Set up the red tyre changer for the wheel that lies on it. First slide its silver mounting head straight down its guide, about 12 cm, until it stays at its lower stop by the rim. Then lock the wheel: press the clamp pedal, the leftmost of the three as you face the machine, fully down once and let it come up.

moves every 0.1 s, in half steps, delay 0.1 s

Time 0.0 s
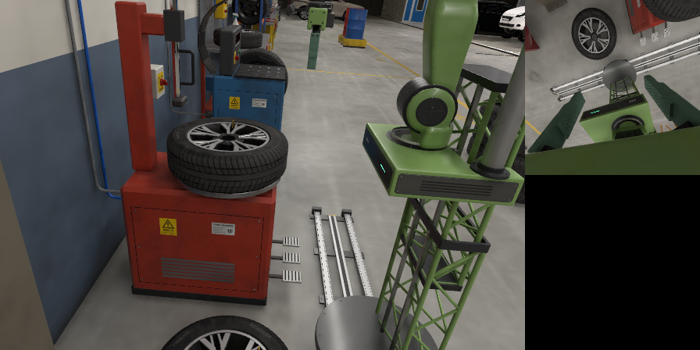C527 R539545519500600500515500599104e611393507

hold
B500498495
B500493483
B500486467
B500480452
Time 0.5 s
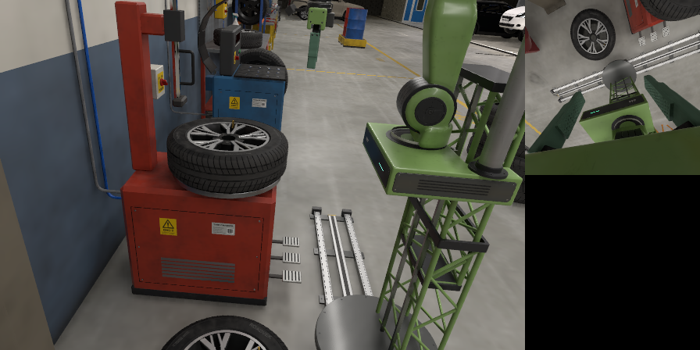C527 R540545524500600500519500598104e611393509

B501475441
B503472433
B504470430
B505471432
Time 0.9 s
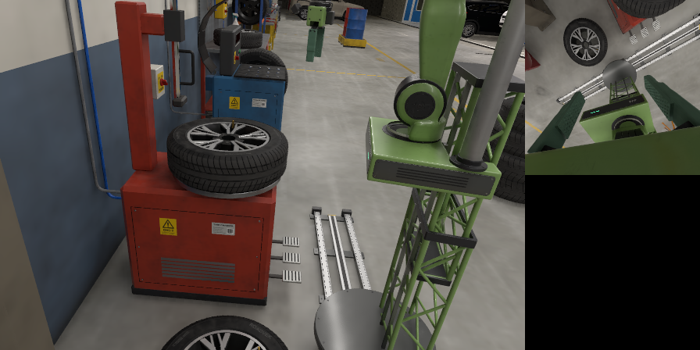C527 R545545552500600500536500593104e613393523

B506474438
B506479448
B505485461
B503492477
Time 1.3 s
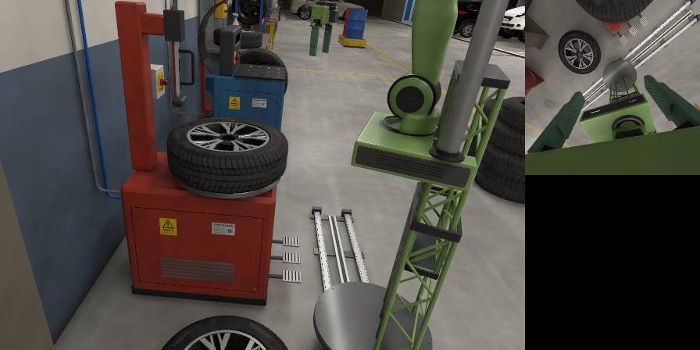C527 R554545580500600499553500585104e615393541

hold
hold
hold
hold
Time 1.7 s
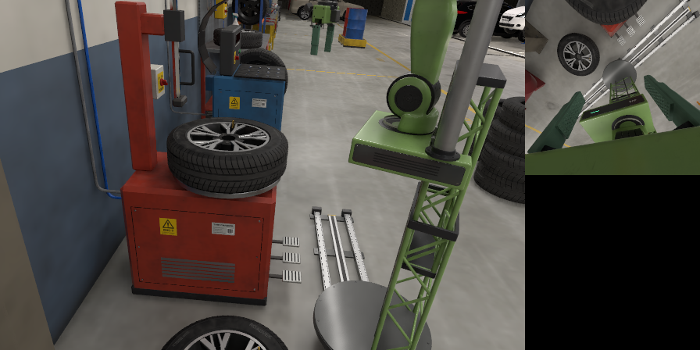C527 R554545582500600500554500584104e616393542

hold
hold
R479506515502500502460
R454512530503500505460
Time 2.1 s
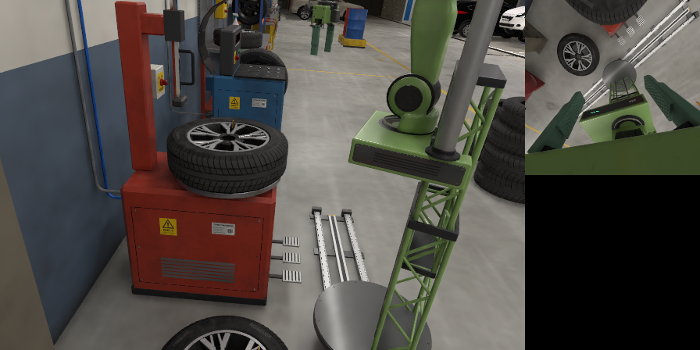C527 R554545582500600500554500584104e616393542

R429518544506500509460
R420520551508500514460
R413520556509500516468
R406524560511500516500
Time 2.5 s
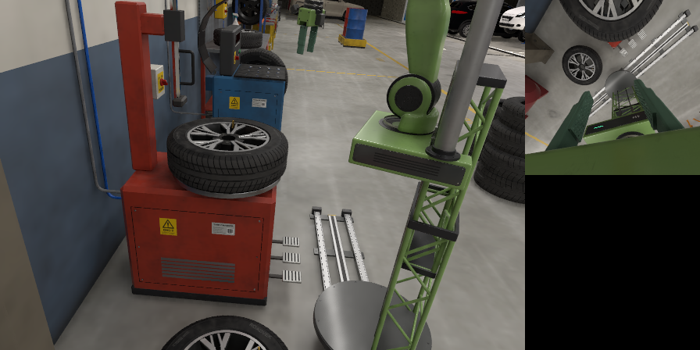C527 R539549592493600504554500584063e604394549

R404524562513500519500
R406522562514502523500
R406522562514502523500
R404522562514500523500
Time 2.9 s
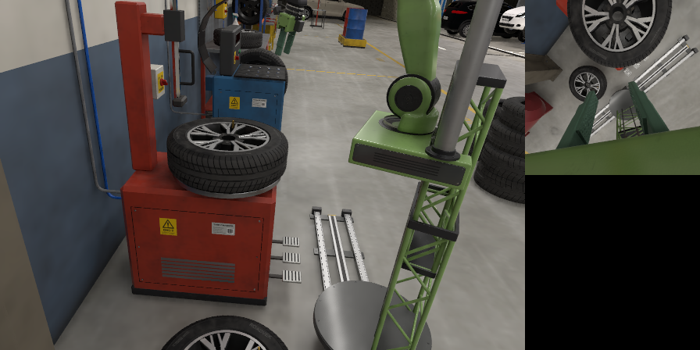C527 R517555606478596515555500584052e586399561

R402522562516500525500
R406522560516500525500
R406520560516500525500
R404522562518500526500
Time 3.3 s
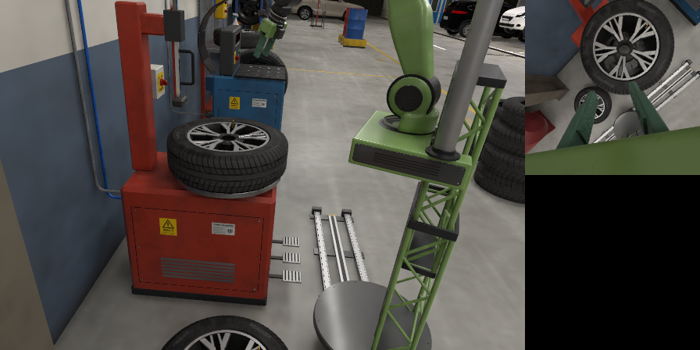C527 R499559618464591523554500584052e575403569

R404522562517500527500
R406522560516500525500
R406522560516500525500
R406522560516500525500
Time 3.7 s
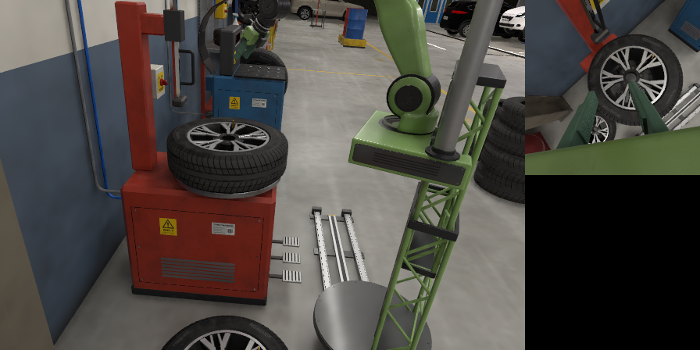C527 R476564633448578534555500584052e555413581

R408524561516500525500
R408526559516500523500
R408526559515500521500
R411528557513500521500
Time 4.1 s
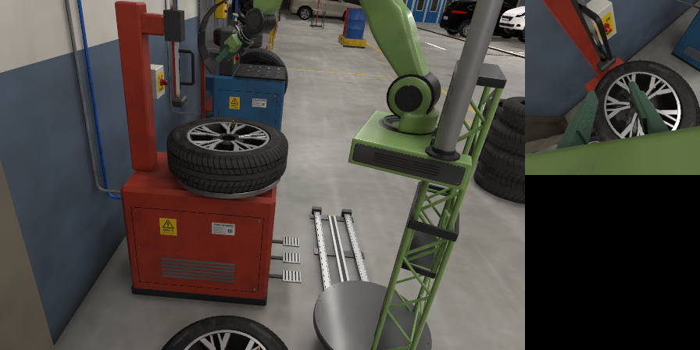C527 R459569644438567541555500584052e543422589

R413530558513500521500
R413532558511500518500
R415534556510500514500
R422534551508500512500
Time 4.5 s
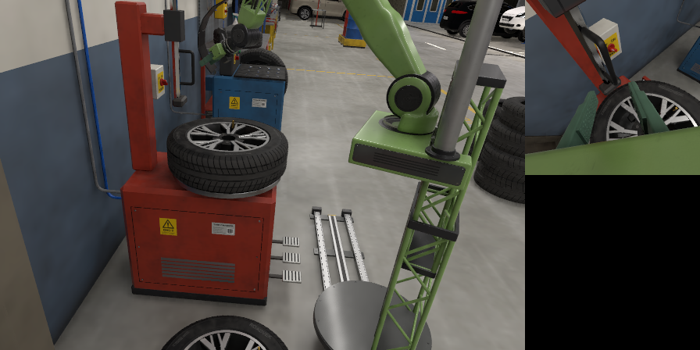C527 R440576656430555545555500584052e529436598

R431534545507500507500
R443534537
R456528529
R468520521
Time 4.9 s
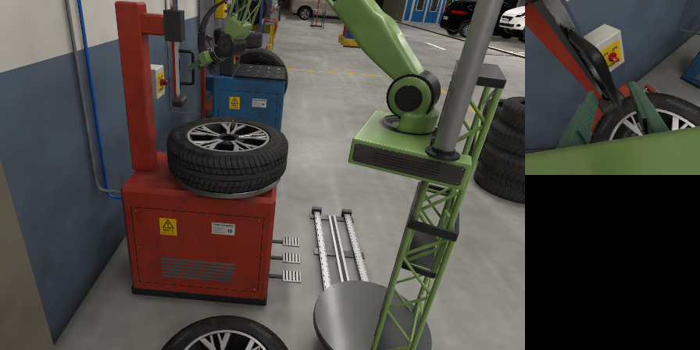C527 R427583665428551547555500584052e518448605

R482510511
R493502505
hold
R500500500
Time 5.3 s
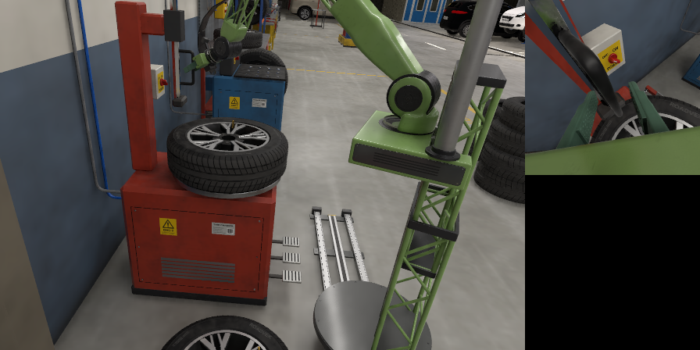C527 R423585667428550547555500584052e515452607

hold
hold
hold
R500500498
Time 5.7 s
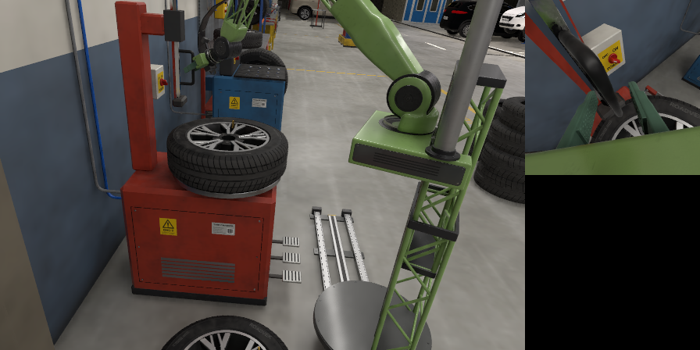C527 R423585667428550547555500584052e515452607

hold
hold
hold
R500500500500500500460
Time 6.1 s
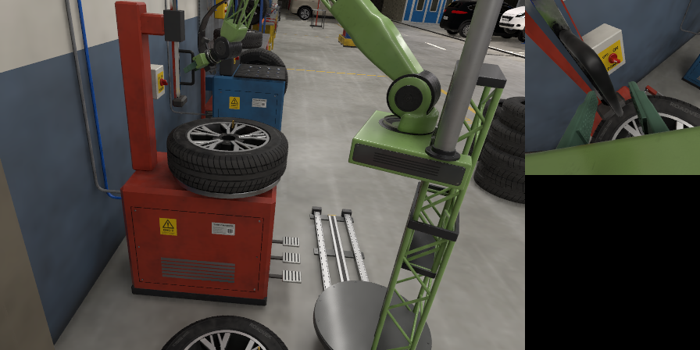C527 R423585667428550547555500584052e515452607

R500500500500500500460
R500500500500500500460
R500500500500500500460
R500500500500500500470
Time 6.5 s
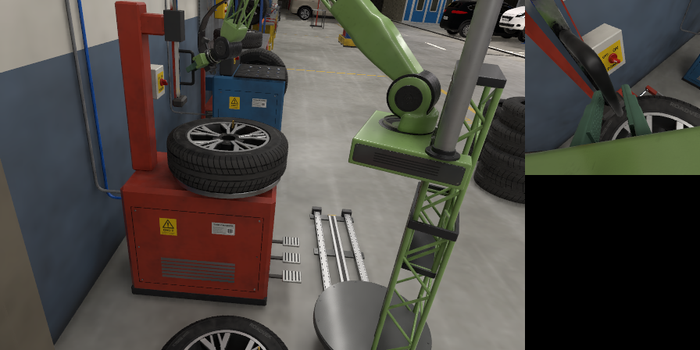C527 R423585667428550547555500584023e515452607

hold
hold
hold
R500502498
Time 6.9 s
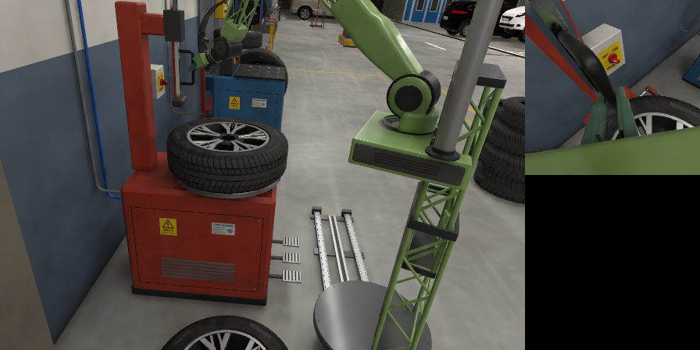C527 R423585667428550547555500584013e515452607

R500516500
R500534500
R500560500500500500500
R500578498
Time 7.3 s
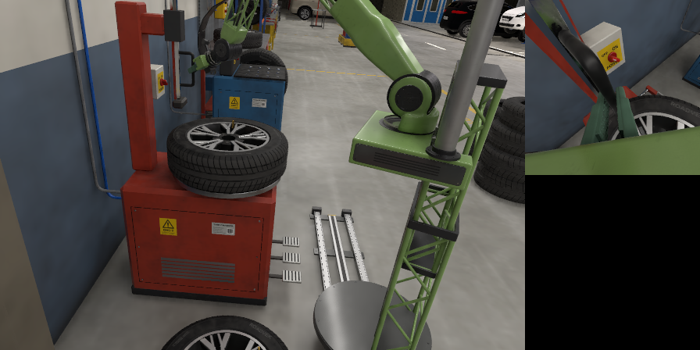C527 R423592667427550547555500584013e512456609

R500574498
R500568498
R500564500
R500558498
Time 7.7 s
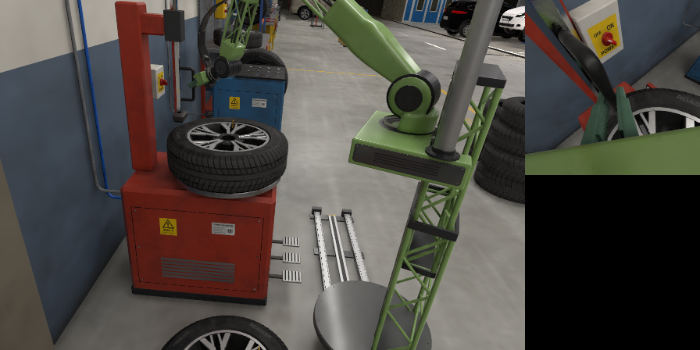C527 R423606667427550548555500584013e506465613

R500548498
R500538498
R500526500
R500516500
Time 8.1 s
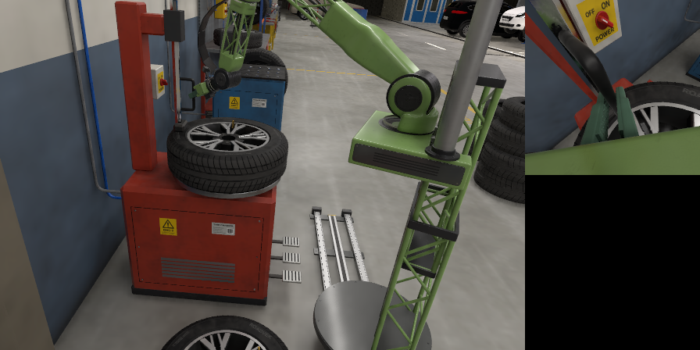C527 R423616667427550548555500584014e501475617

R500510498
hold
hold
R500510500498500500536
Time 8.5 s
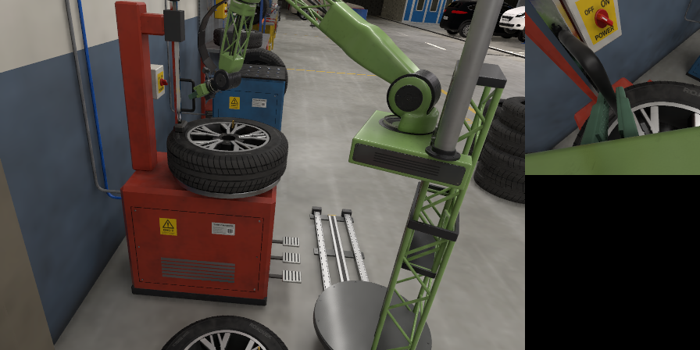C527 R423616667427549548555500584013e500476617

hold
hold
hold
hold
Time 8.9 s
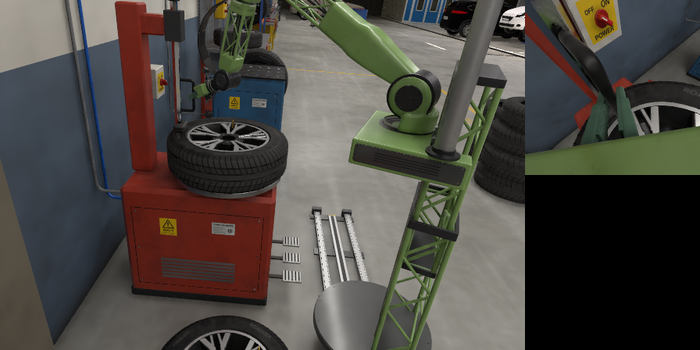C527 R423616667427549548555500584014e500476617

hold
hold
hold
hold
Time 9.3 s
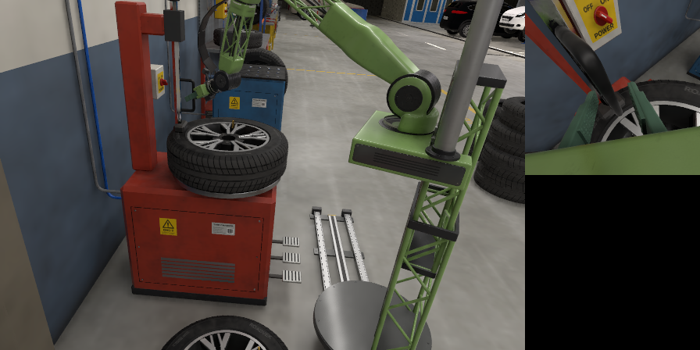C527 R423618667427550547555501584050e500476617

hold
R509494494
R523484484
R539472474
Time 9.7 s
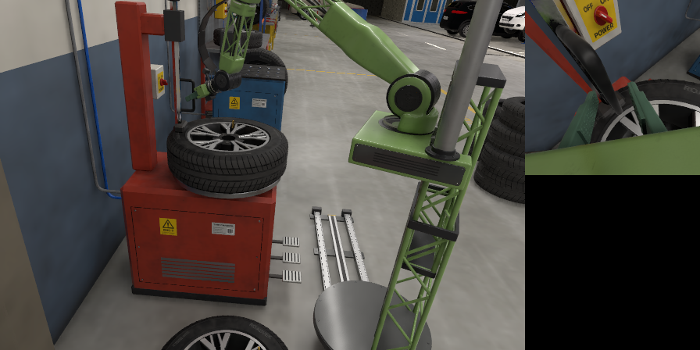C527 R424617666427550547555501584050e500476617

R551464466
R555460465
R555460465
R550466468
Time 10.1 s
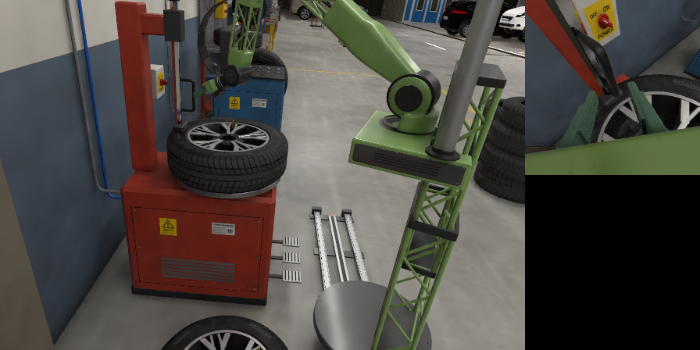C527 R435609659427550547555501584050e505467614

R541472473
R528480481
R514492492
hold
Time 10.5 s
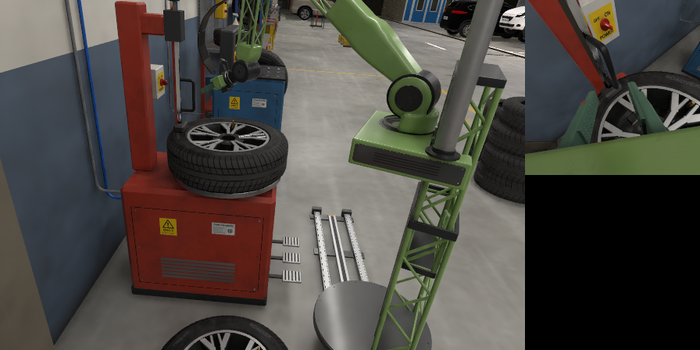C527 R443604654427550547555501584050e510459611

hold
hold
B499503498
B496509490
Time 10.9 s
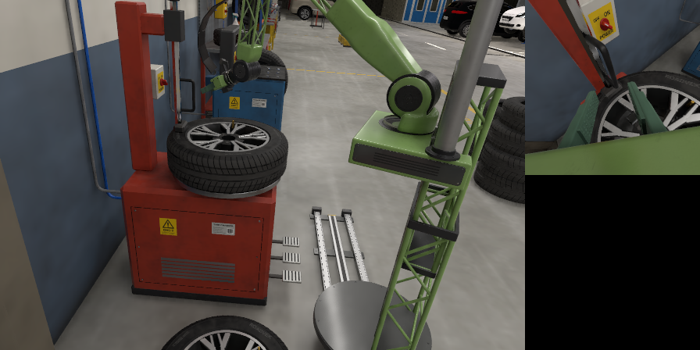C527 R443604654427550547555501584050e510459611

B492518478
B488528465
B483538455
B477545446
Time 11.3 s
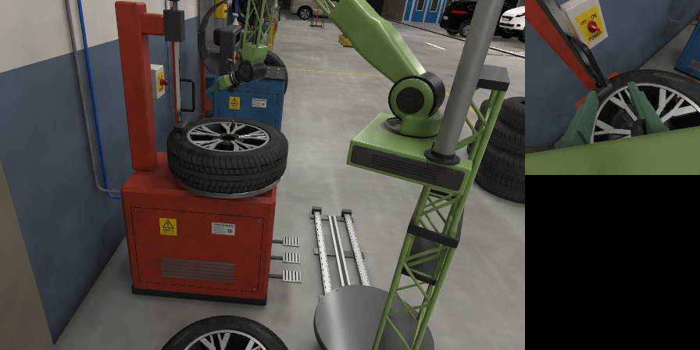C527 R455604660432550554562501578050e517459610

R500498498 B472550439
B468554433
B463555429
B459554427
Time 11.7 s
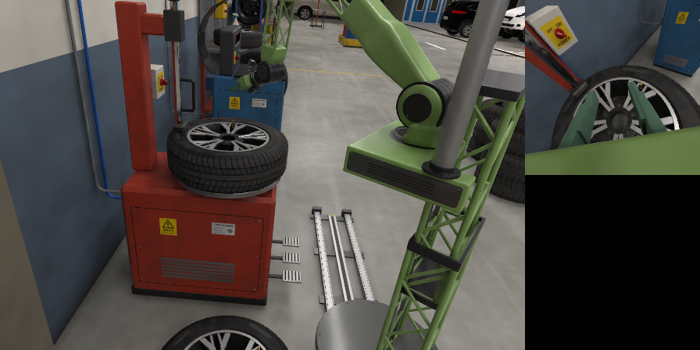C527 R480604666442550564575501567050e531459607

B457552428
R498500500500500498500 B456548430
B456542435
B459535441
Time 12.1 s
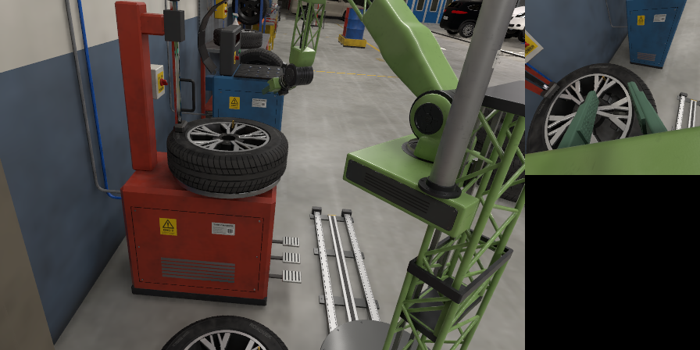C527 R523604665459550576588500548050e561459595

B464528449
B471521459
B478515470
B486509482
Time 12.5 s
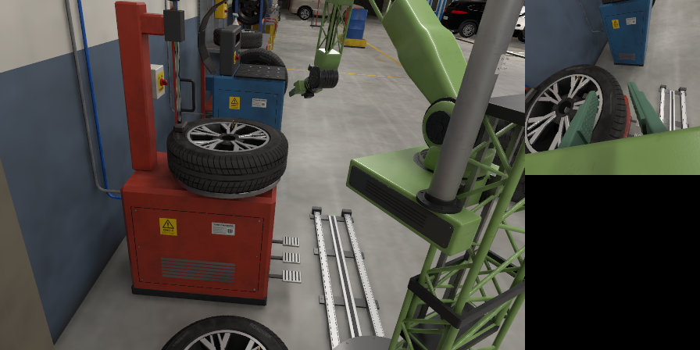C527 R547603662468550580593500537050e575459589

B494503493
R500502502
hold
hold
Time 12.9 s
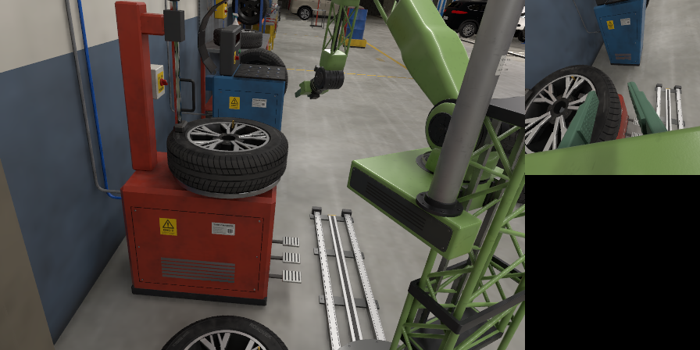C527 R551604661470550581594500535050e579459586

hold
hold
hold
R508506477500500500460
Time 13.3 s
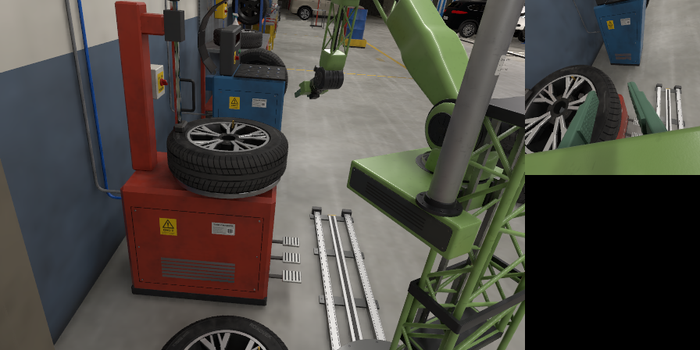C527 R551604661470550581594500535050e579459586

R519514451498500500460
R529524428496500499460
R533532417494500497462
R536546411491500496500
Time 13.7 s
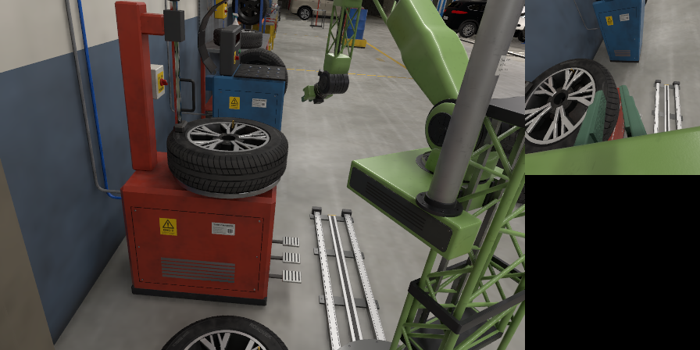C527 R556607649470552580594500535017e579459586

R534558411489500496500
R533570417487500496500
R530580422483500493500
R529588430481500493500
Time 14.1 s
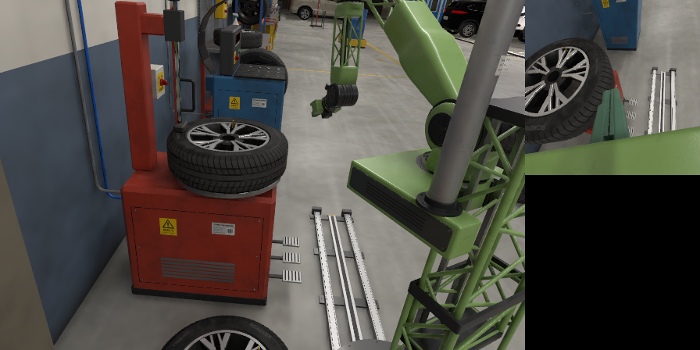C527 R563623629473561574594500535000e577469593

R525596439479500492500
R519604451477500492500
R516608456475500492500
R515612464475500492500
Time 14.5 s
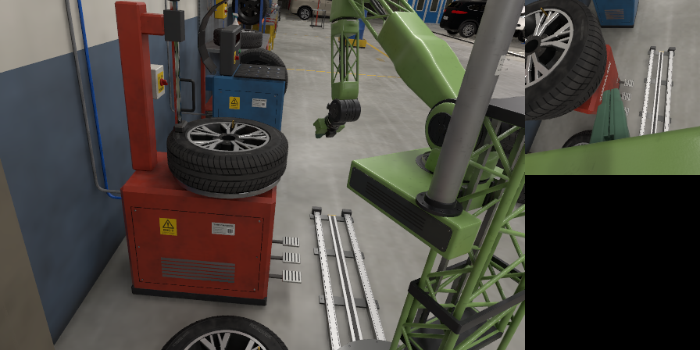C527 R568644618476574563594500535000e574485602

R513612472475500490500
R510612479475500490500
R507612483475502492500
R504614489475502492500
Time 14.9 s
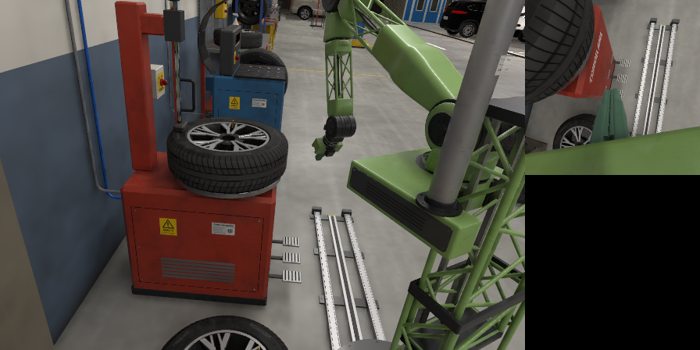C527 R570668613482585549594500534000e571503610

R503614492475500492500
R503612494475500492500
R502610498477500492500
R498610500479500492500
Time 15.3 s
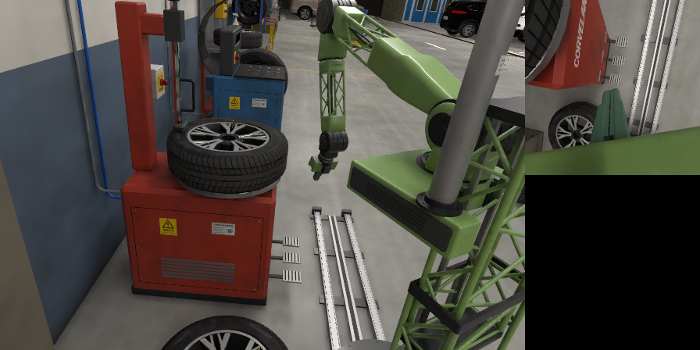C527 R571690612487593535594500534000e570517614

R498610502481500493500
R499608504483500493500
R499608508485500493500
R498608510489500496500
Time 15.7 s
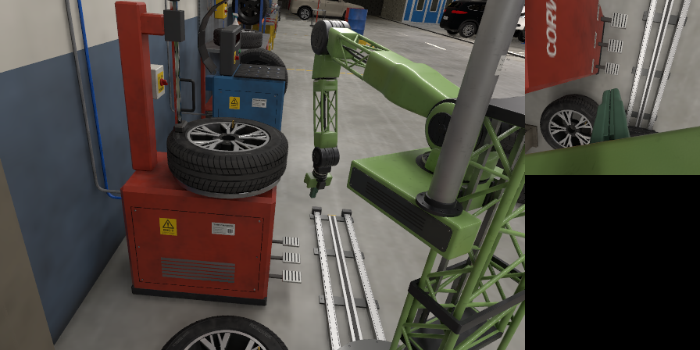C527 R570716612493597521594500534000e568541619

R496608509491500496500
R496608509
R494608511498500500500
R496608511
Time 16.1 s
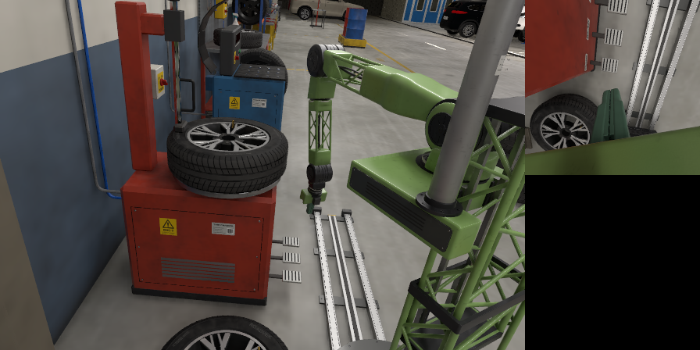C527 R570737614494598517594500534000e567558621

R496606513500500500500
R496606511
R497604508
R499594506
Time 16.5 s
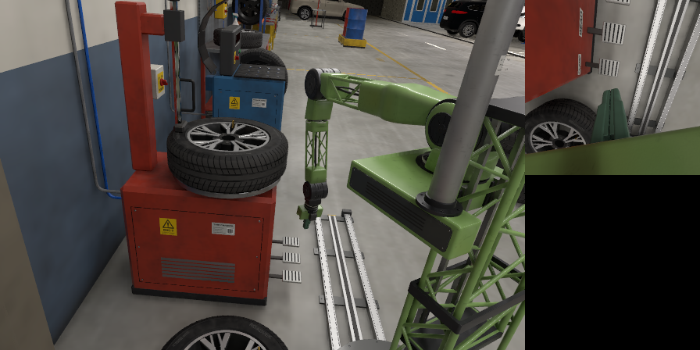C527 R569760617494599516594500534000e567580620

R499580504
R499564504
R500550502
R500528500
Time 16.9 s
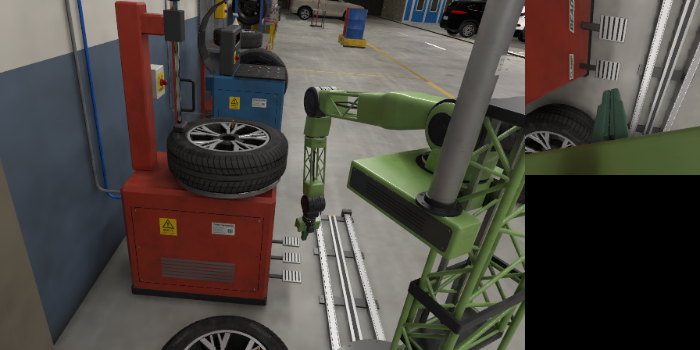C527 R568777618494599516594500534000e568598618

R500510500
hold
hold
hold
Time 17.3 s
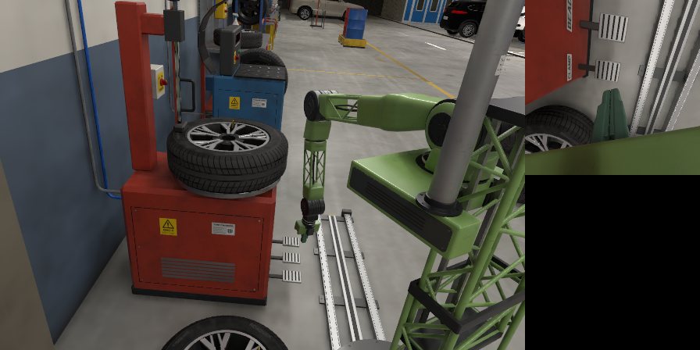C527 R569779618494598516594500534000e569602617

hold
hold
R500500502
hold
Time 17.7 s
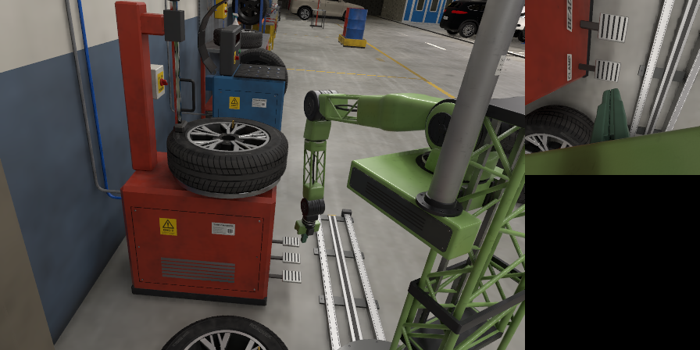C527 R568779618494598516594500534000e569601617

hold
hold
R500502500
R500510500e502510500
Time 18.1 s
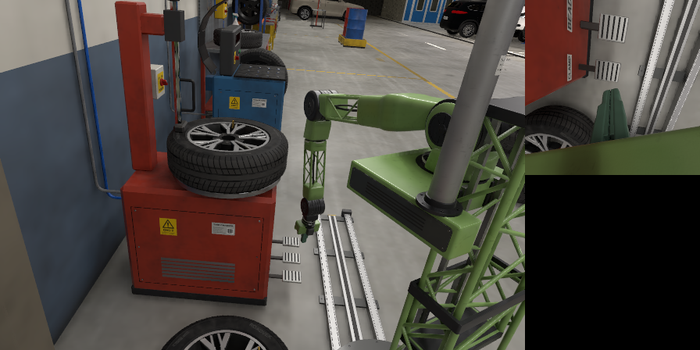C527 R568779618494598516594500534000e569601617

R500524500e502524500
R502536500e502536500
R500544500e502544500
R500550500e500550498
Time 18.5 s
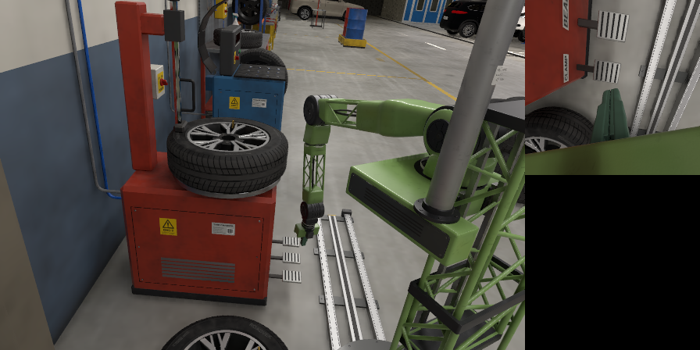C527 R569786618494598516594500534000e569609617

R500544500e500544500
R500540500e500540500
R500542500e500542500
R500544500e500544500
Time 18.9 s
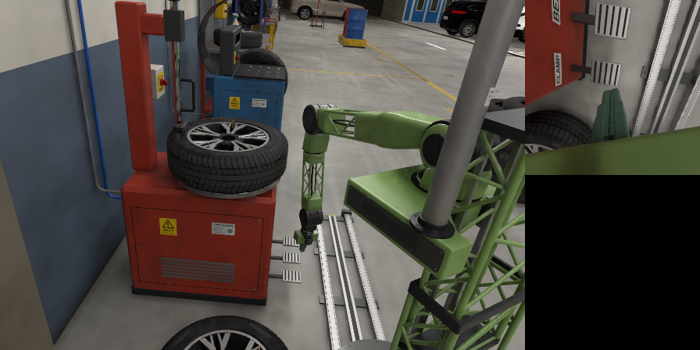C527 R569796618494598516594500534000e569619617

R500542500e500542500
R500538500e500538500
R500536500e500536500
R500538500e500538500
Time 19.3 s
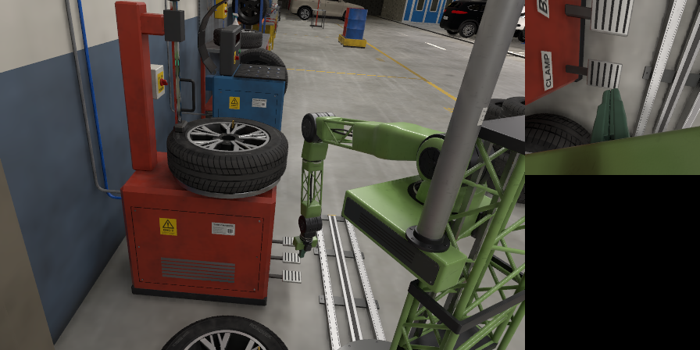C527 R569804618494598516594500534000e569625617

R500540500e500540500
R500540500e500540500
R500538500e500538500
R500536500e500536500
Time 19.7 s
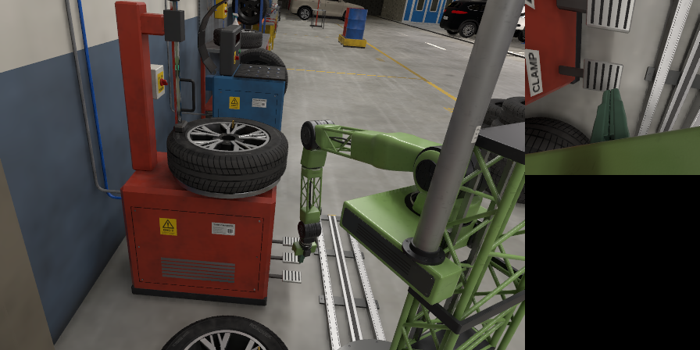C527 R569813618494598516594500534000e569636617

R500534500e500534500
R500532500e500532502
R500530500e500530502
R500522500e500522502
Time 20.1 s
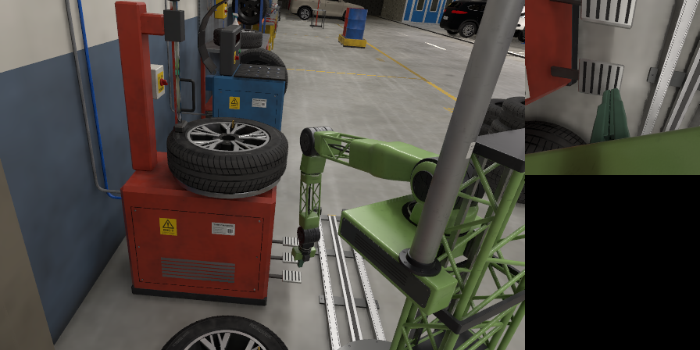C527 R569819618494598516594500534000e569641617

R500510500
hold
hold
R500502500
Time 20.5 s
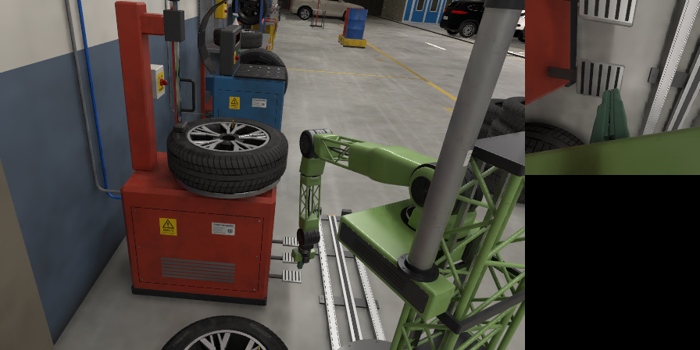C527 R569821618494598516594500534000e569644617

hold
R500502500
R498520500
R498542500
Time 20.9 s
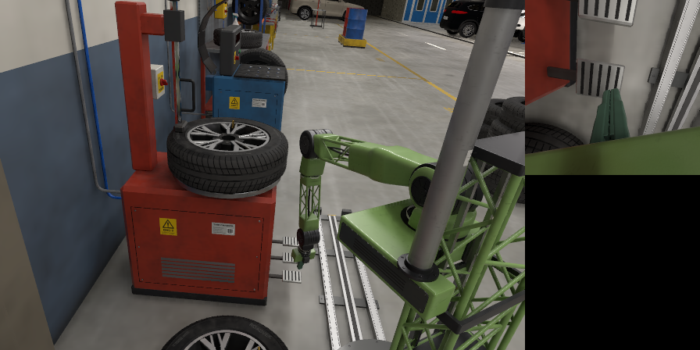C527 R569822618494598516594500534000e569644617

R498558498
R498558500
R498558500
R500554500
